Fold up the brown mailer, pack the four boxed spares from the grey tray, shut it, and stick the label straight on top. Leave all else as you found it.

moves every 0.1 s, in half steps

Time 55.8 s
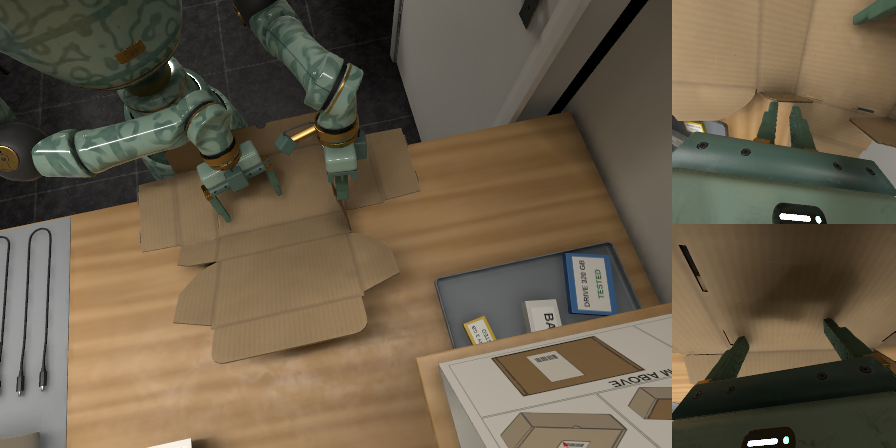C570 R444694329519593468588499548104e364638331 L491674327501595468487532594018e455640405

R491480509e499492492 L504470548515508491500
R487448517500498504460 L468486548524496500508
R487424519500498502472 L442494548530488504500
R482426523502498502465 L434502547532482506511
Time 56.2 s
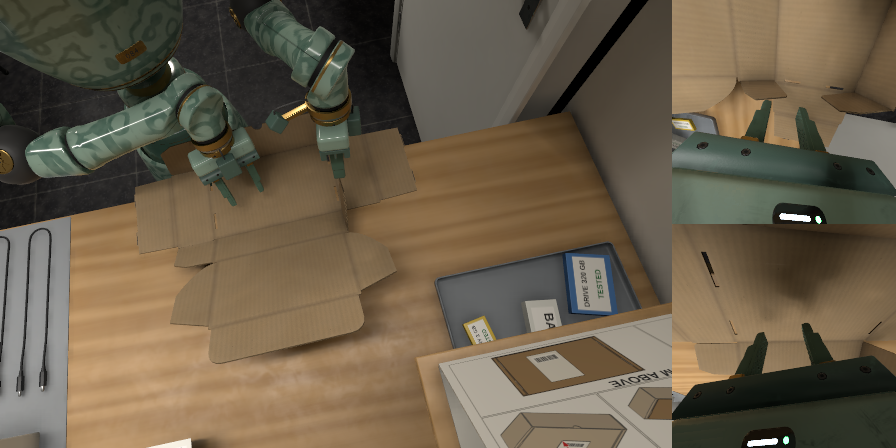C570 R442684332518593469587500549047e363636329 L488669339504598483490517598036e450643405

R473438534508492507500 L441516544527482508500
R463450545513486511483e493490485 L449530534523486508520
R450462552515482515500e491488481 L460556519516492503500
R442472556517478517491 L471576506506496500519
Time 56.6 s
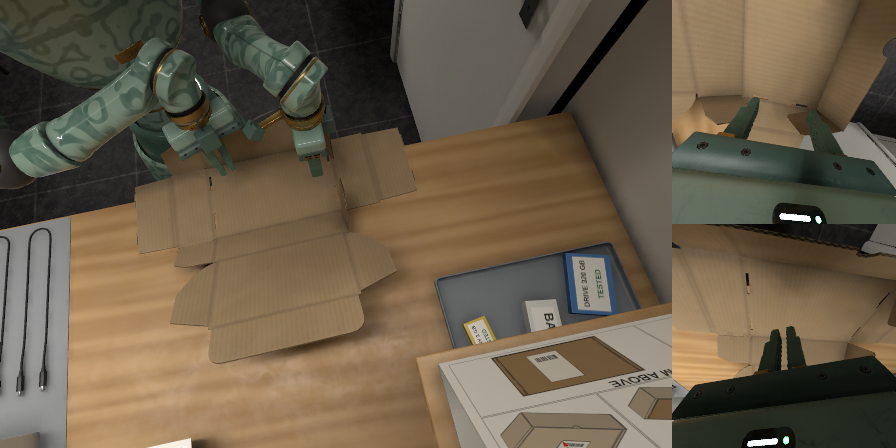C570 R434673341514596477583501556009e361635326 L476676346500600499480501598067e439645403

R441482562515478515500 L480586502
R443492562511480513500 L482582501e525518540
R443502562505480508500 L488566501e522512530
R443510562500480504500 L498546502
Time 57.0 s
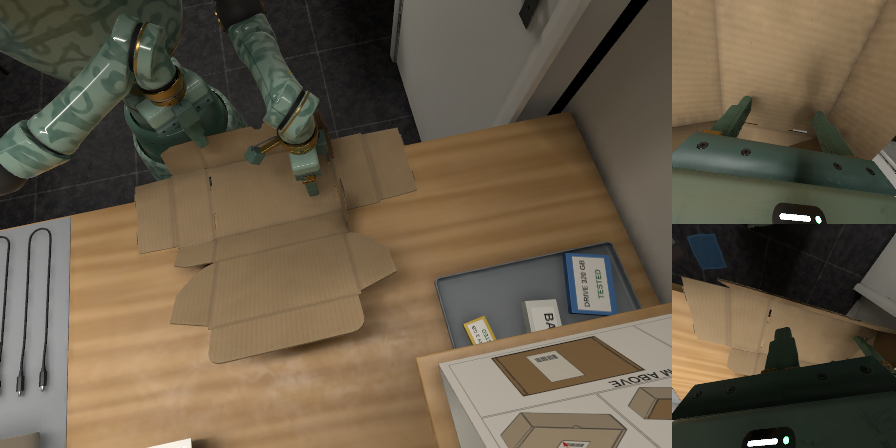C570 R422671354509599486573503569000e358634323 L473693346501600501478499598086e443650411

R445514562498482502500e488512503 L506528498500502502500
R448514558498484502500e494506502 L516516495
R469510536500490502500e500498496 L527514494500502500500
R491504509e502496496 L533514494500504498500
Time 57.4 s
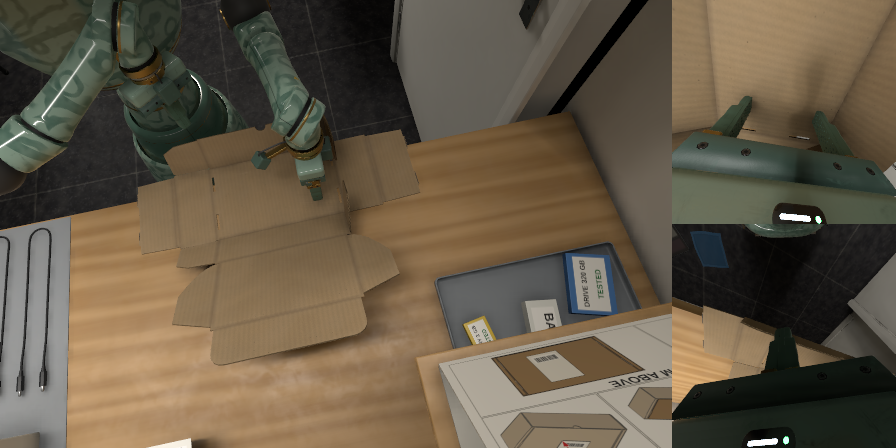C570 R411673366511598485565504576000e357635323 L476695345500600500480499598085e447648410

R500500500e502498498 L536514495
Re500498500 L534514497500502500500
L522514500
hold
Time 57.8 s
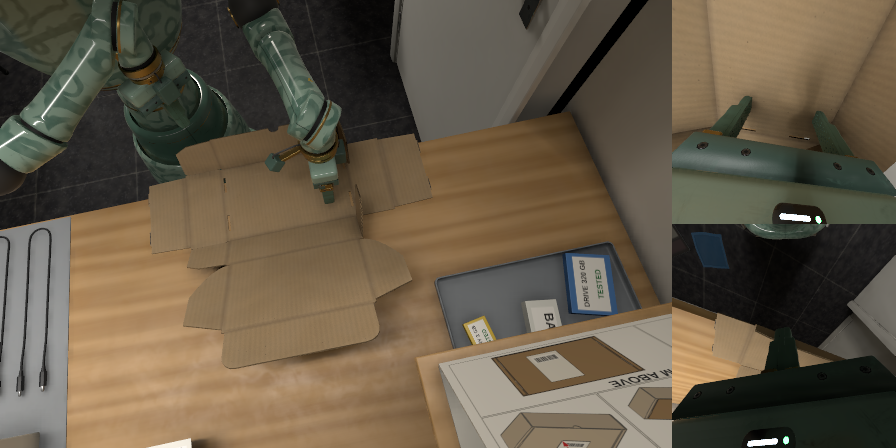C570 R411673366510598486564504576000e357635323 L481695343499600500482500598085e451645408

L506514504
hold
R500504498
R488520495500498500500
R479538490 L506512504
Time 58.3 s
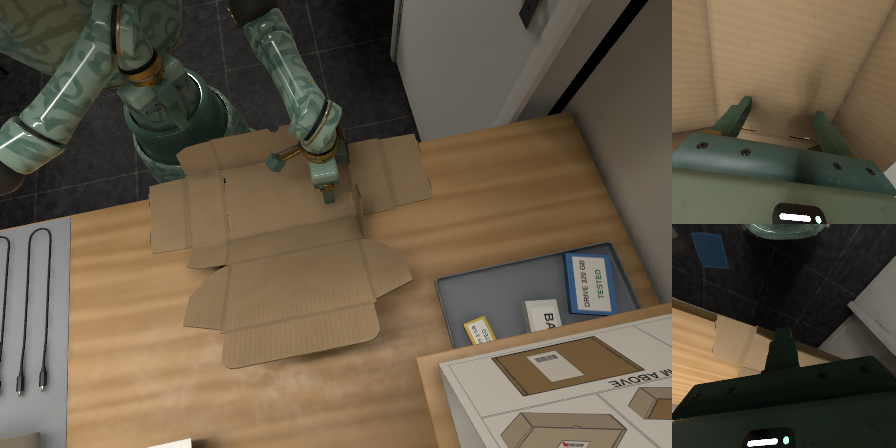C570 R411674365510599486564504576000e354636323 L481695343499600500482500598086e451645408

R487556489
R501564488e462544527
R507552481e470532522
R508536469
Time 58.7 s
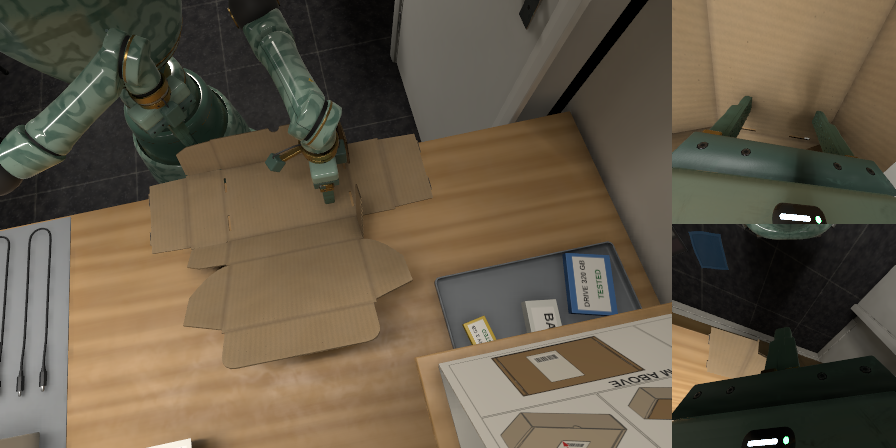C570 R409687362510599486564505577000e346644327 L481695343499600500482500598086e451645408

R507508456500502498500
R508486446500504496500
R514476443500506494500
R526476446500506494500
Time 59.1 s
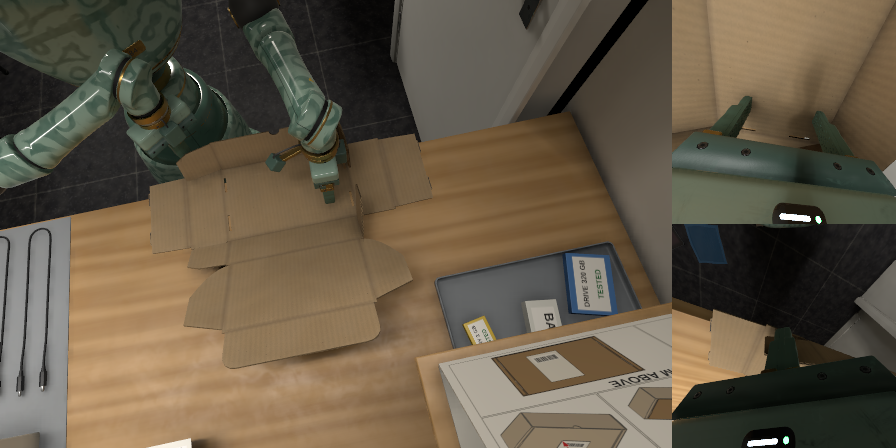C570 R411686351512598486566502575000e342642323 L482695343499600500482500598086e451645408

R540480453500506494500
R551484464500508494500
R560490476500508494500
R565494489500508494500
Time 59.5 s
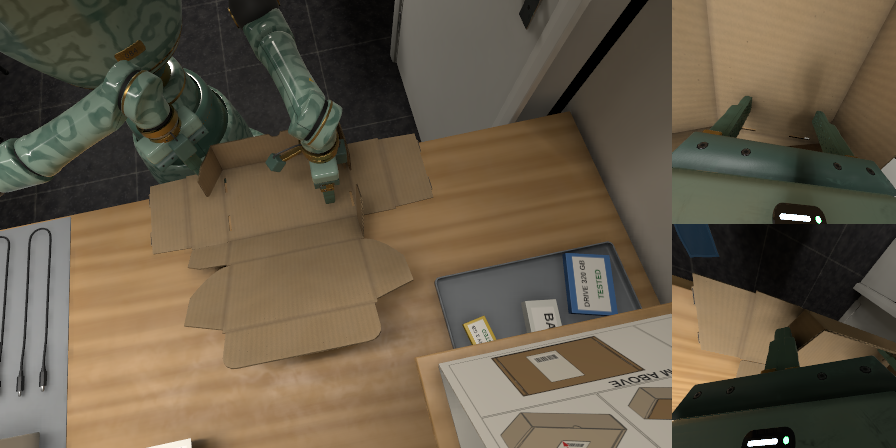C570 R419683344515598486570499572000e347639322 L482695343499600500481500598086e451645408

R564502507502506494500
R561506519504506494500
R550512526504506494500
R538514527502506496500
